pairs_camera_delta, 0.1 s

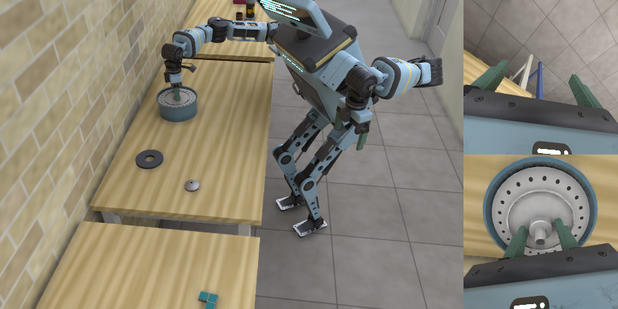R -252 -272 1860, 0 77 64, 24 62 -74, 51. L 386 -61 1347, 0 76 65, 40 59 -70, 110. Base. Camera 1081, 0 -76 -65

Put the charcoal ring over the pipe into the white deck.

R: position x=+0 y=-20 z=-18 rotation rx=+0.0 ry=+0.0 rz=+0.0 | L: position x=+0 y=+0 z=+0 | base forward=+0 left=+0 turn_left=+0.0
